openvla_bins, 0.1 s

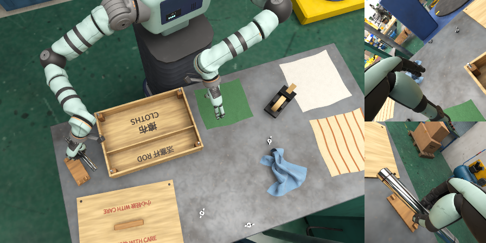R -403 130 1092, -1 31 95, -68 69 -24, 12, tips 13 25 103, 16 49 105, 4 49 105. L 117 -59 1068, -1 31 95, -48 -84 27, 81, tips 13 10 103, 18 -89 104, 3 -90 105. Base. Camera 2091, 1 -31 -95

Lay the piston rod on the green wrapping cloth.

129 127 127 128 127 128 0 128 128 128 128 128 128 128 128 128 128 128 128 128 128 128 255 128 128 128 128 128 128 128 128 128 128 128 128
